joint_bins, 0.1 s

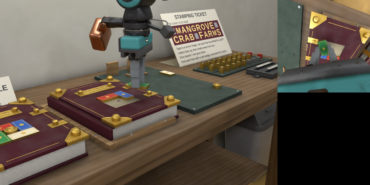R joints -17 1 104 0 75 -10, 636 173 80, 0 0 -100, -45 89 0, 27. Base. Camera 78 705 315, 68 -65 -32, -69 -72 -1

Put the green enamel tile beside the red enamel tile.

124 131 126 127 127 154 50 128 128 128
